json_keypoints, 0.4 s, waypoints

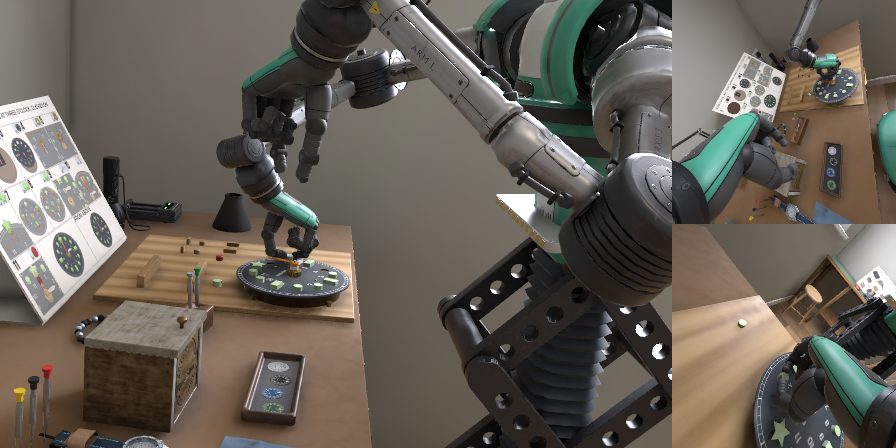R 397 -178 816, 0 0 -100, -94 -34 0, 2, tips 18 34 106, 18 58 108, 6 44 63, -10 41 57, -22 41 51. L 401 231 1062, 0 0 -100, -57 82 0, 17, tips 15 -24 124, 15 -69 126, 7 -43 74, -10 -40 66, -21 -39 60. Base. Camera 386 1011 1206, -5 -97 -26, -99 3 10
{"right": {"points": [397.2, -177.9, 935.8, 408.0, -173.6, 815.8, 386.9, -181.4, 815.8], "thumb": [17.6, 33.6, 106.3], "index": [18.5, 57.6, 108.2], "middle": [6.3, 44.4, 62.9], "ring": [-9.8, 41.3, 56.9], "little": [-21.9, 41.4, 51.2]}, "left": {"points": [401.5, 231.1, 1182.2, 390.3, 246.0, 1062.2, 411.6, 215.3, 1062.2], "thumb": [15.2, -23.9, 124.1], "index": [15.4, -69.5, 125.8], "middle": [6.6, -43.0, 73.8], "ring": [-9.9, -40.1, 66.2], "little": [-21.2, -38.8, 59.8]}, "base": [0.0, 0.0, 0.000]}

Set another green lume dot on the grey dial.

{"right": {"points": [397.0, -179.1, 931.8, 406.9, -174.1, 811.9, 388.1, -180.9, 811.7], "thumb": [18.0, 42.3, 101.8], "index": [20.4, 47.6, 102.7], "middle": [6.3, 44.6, 62.5], "ring": [-9.9, 41.6, 56.7], "little": [-21.3, 40.7, 51.5]}, "left": {"points": [402.1, 230.2, 1182.3, 390.8, 245.2, 1062.4, 412.2, 214.3, 1062.3], "index": [15.3, -69.2, 125.7], "middle": [6.6, -43.1, 74.0], "ring": [-9.9, -40.2, 65.6], "little": [-21.0, -38.7, 59.8]}, "base": [-0.1, -0.1, -0.001]}
